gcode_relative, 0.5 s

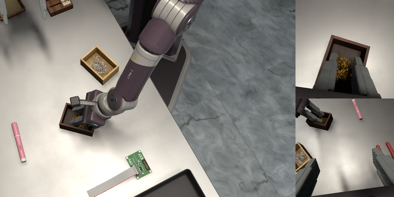R 361 -293 1059, 59 35 -73, 53 -85 2, 94. L 524 -75 891, 14 -54 -83, -97 -23 -1, 28. Camera 957 152 2271, -38 -4 -93, -34 94 10

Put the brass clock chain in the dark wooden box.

T2 G91 G1 X0.4 Y-0.1 Z16.5
